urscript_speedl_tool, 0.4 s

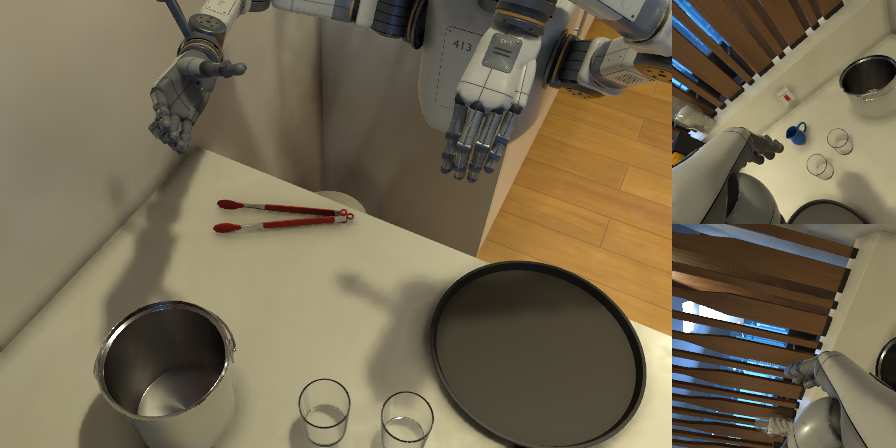R -165 531 641, 58 -37 -72, -70 23 -68, 96, tips 15 -12 123, 21 106 124, 4 106 125, -13 107 122, -28 104 102. L 167 562 603, 0 100 0, 47 0 88, 96, tips 15 12 123, 21 -106 124, 4 -106 125, -13 -107 122, -28 -104 102. Camera 1032, 0 77 64, 100 0 0

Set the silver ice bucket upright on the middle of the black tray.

speedl(in_tool([0.008, 0.225, -0.080, -0.79, 1.54, 1.02]), a=5) # right
rq_move(0) # right
set_thumb([0.000, 0.000, 0.000]) # right
set_index([0.000, 0.000, 0.000]) # right
set_middle([0.000, 0.000, 0.000]) # right
set_ring([0.000, 0.000, 0.000]) # right
set_little([0.000, 0.000, 0.000]) # right
speedl(in_tool([0.000, 0.000, 0.000, 0.00, 0.00, 0.00]), a=5) # left
rq_move(0) # left
set_thumb([0.000, 0.000, 0.000]) # left
set_index([0.000, 0.000, 0.000]) # left
set_middle([0.000, 0.000, 0.000]) # left
set_ring([0.000, 0.000, 0.000]) # left
set_little([0.000, 0.000, 0.000]) # left
